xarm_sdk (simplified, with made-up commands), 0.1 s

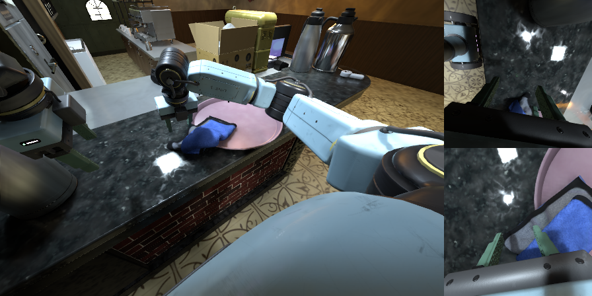R 522 -171 1078, 30 -1 -96, -13 -99 -3, 58. L 416 52 1178, 23 -10 -97, 96 -15 24, 71. Camera 87 -46 1397, 58 -40 -71, -57 -82 0
right.set_servo_cartesian([521.8, -170.9, 1077.5, -178.1, -17.1, -8.0])
right.set_gripper_position(445)
left.set_servo_cartesian([416.1, 51.5, 1178.3, 166.0, 3.3, 80.3])
left.set_gripper_position(549)

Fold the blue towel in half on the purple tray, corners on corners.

right.set_servo_cartesian([531.0, -200.7, 1084.4, -180.1, -19.4, -0.3])
left.set_servo_cartesian([428.3, 26.9, 1165.1, 164.2, 9.4, 98.6])
